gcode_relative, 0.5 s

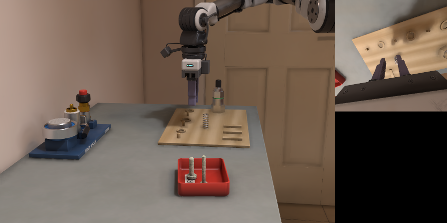R 587 -70 95, 1 0 -100, -6 -100 0, 30. Base. Camera 474 1038 360, 16 -95 -26, -99 -16 -2

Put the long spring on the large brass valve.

G91 G1 X-24.4 Y-9.2 Z-17.3
